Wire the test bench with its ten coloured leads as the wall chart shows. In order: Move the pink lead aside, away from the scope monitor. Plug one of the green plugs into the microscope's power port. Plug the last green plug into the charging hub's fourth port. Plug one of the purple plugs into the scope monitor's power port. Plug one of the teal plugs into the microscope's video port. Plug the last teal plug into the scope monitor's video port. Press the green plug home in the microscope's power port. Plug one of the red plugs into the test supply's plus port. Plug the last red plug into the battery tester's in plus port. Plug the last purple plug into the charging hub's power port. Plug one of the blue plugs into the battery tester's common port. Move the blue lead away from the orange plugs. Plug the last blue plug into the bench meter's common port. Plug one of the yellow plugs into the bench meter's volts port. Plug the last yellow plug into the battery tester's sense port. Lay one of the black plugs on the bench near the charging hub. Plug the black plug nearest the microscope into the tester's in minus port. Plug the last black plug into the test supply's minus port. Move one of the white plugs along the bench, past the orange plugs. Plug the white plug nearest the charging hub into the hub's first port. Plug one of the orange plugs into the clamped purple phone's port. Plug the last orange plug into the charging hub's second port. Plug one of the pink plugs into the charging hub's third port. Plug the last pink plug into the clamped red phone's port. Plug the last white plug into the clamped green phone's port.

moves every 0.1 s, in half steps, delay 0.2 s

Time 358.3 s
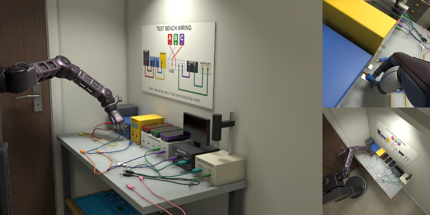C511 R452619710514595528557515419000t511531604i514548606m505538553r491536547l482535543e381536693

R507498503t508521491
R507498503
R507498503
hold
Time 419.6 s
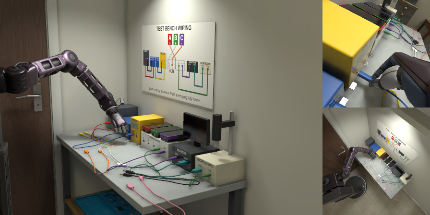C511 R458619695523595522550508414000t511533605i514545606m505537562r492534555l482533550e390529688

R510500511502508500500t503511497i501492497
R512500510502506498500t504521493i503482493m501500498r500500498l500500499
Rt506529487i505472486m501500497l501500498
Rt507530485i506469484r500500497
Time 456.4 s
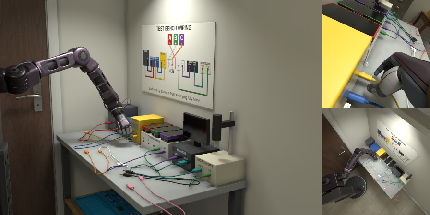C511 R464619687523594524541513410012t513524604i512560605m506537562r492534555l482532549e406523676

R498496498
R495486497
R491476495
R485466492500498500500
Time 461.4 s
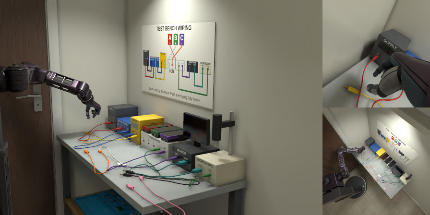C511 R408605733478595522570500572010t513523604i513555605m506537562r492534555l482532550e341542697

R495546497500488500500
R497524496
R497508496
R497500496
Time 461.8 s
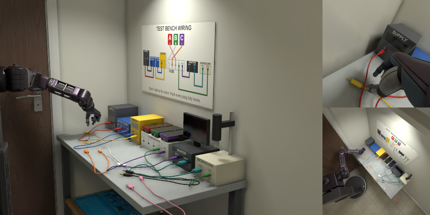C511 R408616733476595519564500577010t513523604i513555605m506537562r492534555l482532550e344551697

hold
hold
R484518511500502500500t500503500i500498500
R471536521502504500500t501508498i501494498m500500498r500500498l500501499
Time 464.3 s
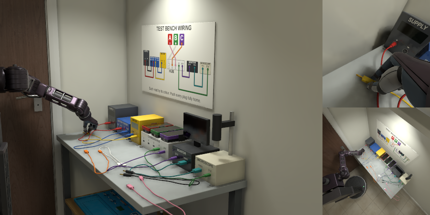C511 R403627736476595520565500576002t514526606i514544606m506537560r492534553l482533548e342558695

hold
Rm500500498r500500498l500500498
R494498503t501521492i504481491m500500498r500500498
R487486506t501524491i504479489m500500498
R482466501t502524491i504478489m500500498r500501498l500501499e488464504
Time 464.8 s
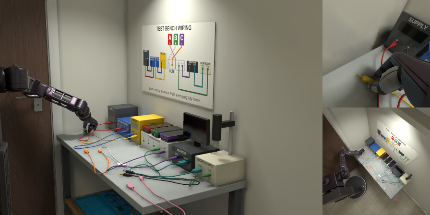C511 R403627736476595520565500576002t514526605i514545606m506537556r492534550l482533545e342558695

R480444487t502518494i503484493m500501498e491428508
R482428475t502512497i501490496l500501499e495404507
R480418467t502513496i501488495r499501499e500382500
R483410468t503515495i503485494l500501499e511374492
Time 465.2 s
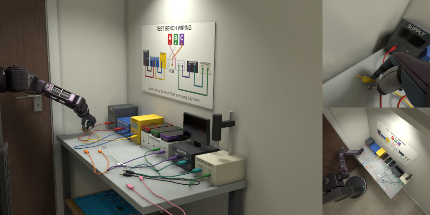C511 R400622736476595521565500576001t512527605i514545606m506537553r492535548l482534544e339550696

R486404478t503517494i503483493e515370481
R488400488t503519493i503481491r500501500e513376471
R491398497t503521493i501478490e516382463
R492402501t504522491i503477488e517394457
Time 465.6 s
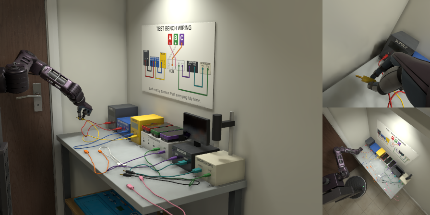C511 R397604731477595521565499576001t513528605i516546606m506538553r491535547l482535543e340526694

R494410503e515408455
R496434503t504517495i502484493e512436463
R498466500t503512497i502490496r500500499e509468482
Ri501489496
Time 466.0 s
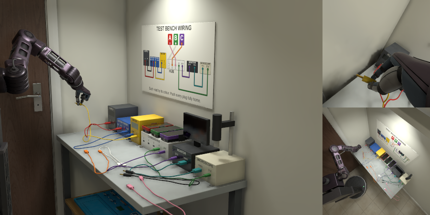C511 R395586731476595521565500576001t512527605i514545606m506538553r491536547l482535543e342503686

Ri500488495
hold
R498498498
hold
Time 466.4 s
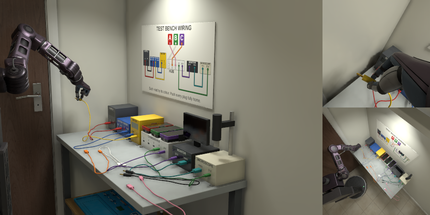C511 R395580731476595520565500576002t514527605i514546606m506538553r492536547l482535542e343499683

B501496500
B504486500
B508472500
B511460500
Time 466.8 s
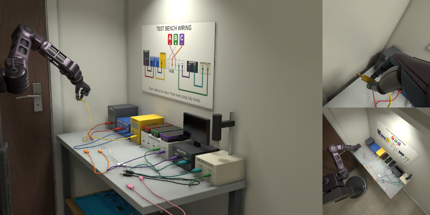C511 R395580732476595520565500576002t514527605i515545606m506538553r492536547l482535542e343499684

R509504505500500502500 B513453499
R504502501 B513453499
B511460500
B508472500
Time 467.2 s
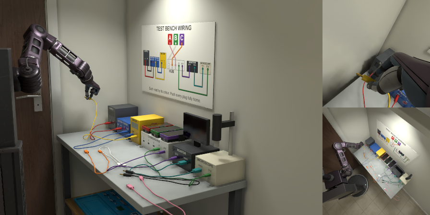C511 R409580740476595520565500576002t514527605i515545606m506538553r492536547l482535542e357499692

B504487500
hold
Rt503512496
hold
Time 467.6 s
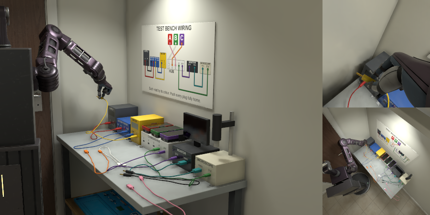C511 R421580747476595521565500576002t514527605i515545606m506538553r492536547l482535542e368499698

hold
hold
hold
hold
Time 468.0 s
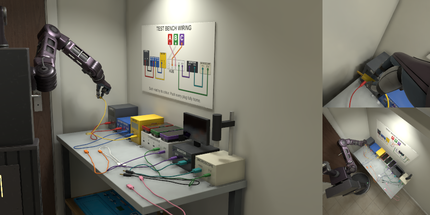C511 R420580746476595521565500576002t516527605i515545606m506538553r492536547l482535542e368499698

Rt499512497
hold
hold
hold
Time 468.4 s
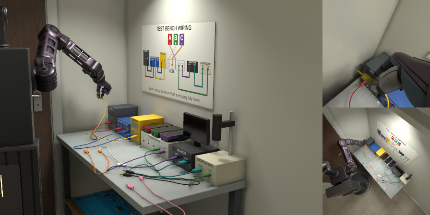C511 R420580746476595521565500576002t516527605i515545606m506538553r492536547l482535542e368499698

R500504486500516500500e499492494
R502510473498530502500e498486488
R502514465496538503500e496484488
R502514465496538503500e496486488
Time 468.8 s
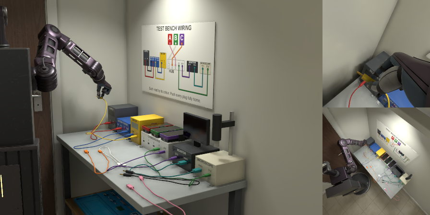C511 R420581746477595522568500574002t515527605i515545606m506538553r492536547l482535542e368499698

R501514467498538502500e496488490
R501514467498540502500e496490490
R501514467498540502500e495492495
R503514467498538502500e495496497
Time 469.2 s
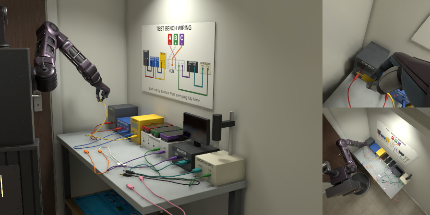C511 R421584739481595526585503553002t515527605i515545606m506538553r492536547l482535542e367496696

R503514469498538502500e496500499
R501514467497538505500t502512496
R501514467499538504500
R501514467499538504500
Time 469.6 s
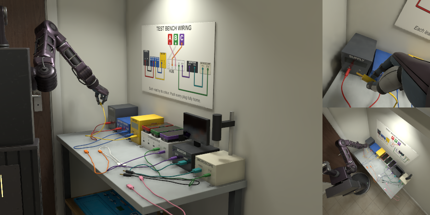C511 R422587733487595529596505527002t515527605i515545606m506538553r492536547l482535542e366495695

R503514469498538502500
R503514469500538502500
R503514467501540504500
R501514467501538504500
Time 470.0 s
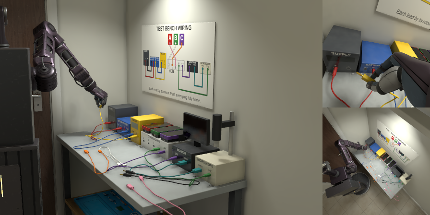C511 R423590727492595531600508500002t515527605i515545606m506538553r492536547l482535542e364496695

R501514469501538504500
R501514469501538504500
R503514469501540504500
R503514467501538504500
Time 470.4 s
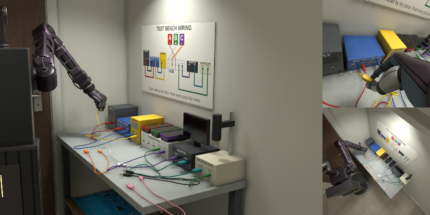C511 R424593721499594533596511473002t515527605i515545606m506538553r492536547l482535542e363498696

R501514467501538504500e517502505
R501514467500538502500e521502505
R503512469500538502500e517504507
R503514469503540504500
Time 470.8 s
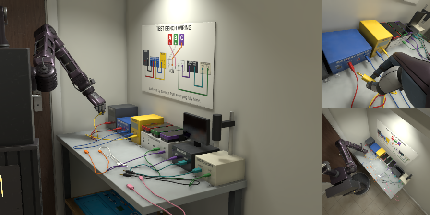C511 R425596715505594533586513450002t515527605i515545606m506538553r492536547l482535542e364499697

R503516471503538504500
R506522473502536502500
R520542485502532502500
R537566502502526502500
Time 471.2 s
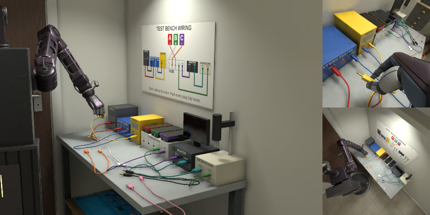C511 R426600708513594532566516427002t515527605i515545606m506538553r492536547l482535542e368500699

R545580515
R544574521500504500500t501513497i501487495
R525544514500500500500t501515496i501485494
R509514503t501517494i501482492
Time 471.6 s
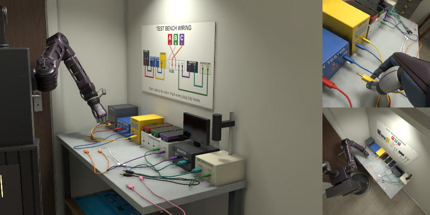C511 R432610707517594530552518416002t515527605i515545606m506538553r492536547l482535542e377511706

Rt501515495i501484493
Rt500512496i500488495
Rt501512497
hold
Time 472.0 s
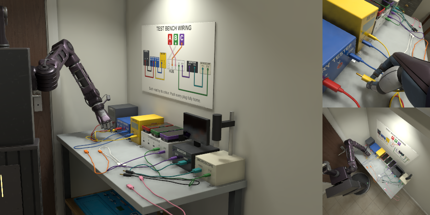C511 R436618710517594530551517416002t515527605i515545606m506538553r492536547l482535542e381516708

hold
R509500507500498498500
R523504516500496498500
R529506517500496498500
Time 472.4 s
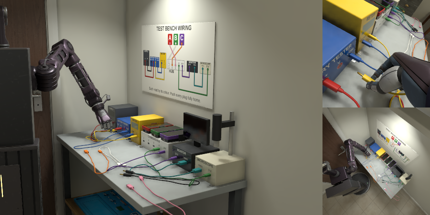C511 R437618710517594530551517416002t515526606i514545606m506538553r492536547l482535542e381516708

R527504516499496496500
R520502513499496496500
R514500510t499512496
R509500503
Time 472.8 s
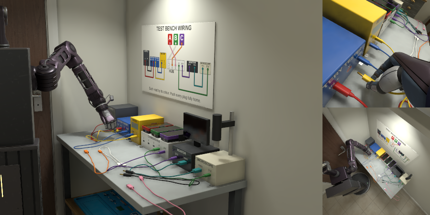C511 R442619713518594530554516417002t515526606i514545606m506538553r492536547l482535542e384519709

hold
hold
R498498498
hold
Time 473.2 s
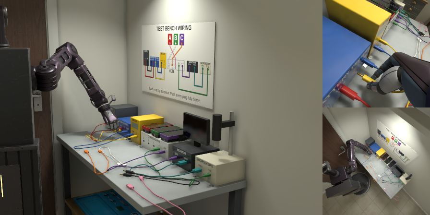C511 R444619715519594530555515418002t514526605i514545606m506538553r492536547l482535542e385520709

R500498500
R504498501
R506500501
R506500501
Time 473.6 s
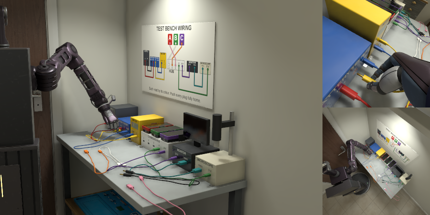C511 R444619715519594530555515418002t514526605i514545606m506538553r492536547l482535542e385520709

R506498501
R507498503
hold
hold
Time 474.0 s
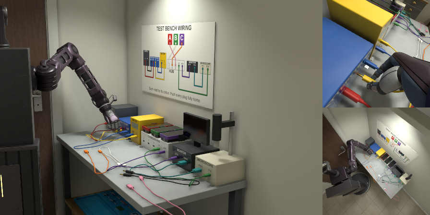C511 R446619716519594530555515418002t514526605i514545606m506538553r492536547l482535542e386521710

hold
R500498500
R502498502498502500500
R505498503498504500500
R505500505500506500500t501513497i502487495
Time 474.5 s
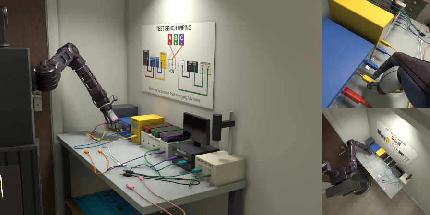C511 R446619716519594530554515418002t514527605i514545606m506538553r492536547l482535542e387521710

R507500505500506500500t502515496i503485494
R507500505500504500500t503517494i504482492
R507500505500504500500t504519494i504480491
R507500503500504500500t503520492i504478489
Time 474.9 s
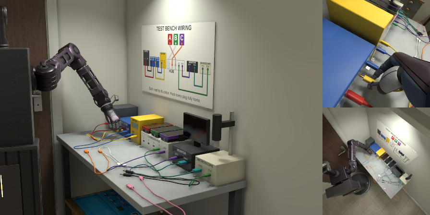C511 R447619717519594528551515415002t512527605i514546606m506538553r492536547l482535542e388521710

R507498505500506500500t504522492i505476488
R507498507
R507500507500504500500i504477489
R509500507500504500500
